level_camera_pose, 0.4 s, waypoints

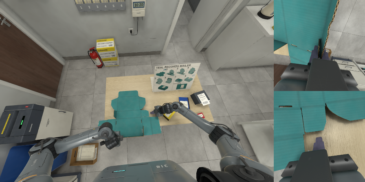R 150 923 122, -50 87 -4, -7 1 100, 0. L -145 823 -84, 0 100 0, 8 0 -100, 14. Base. Camera 1745, 0 93 36, 100 0 0
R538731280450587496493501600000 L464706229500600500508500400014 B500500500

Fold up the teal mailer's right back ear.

R531730280450587496493501600000 L464715229500600500508500400000
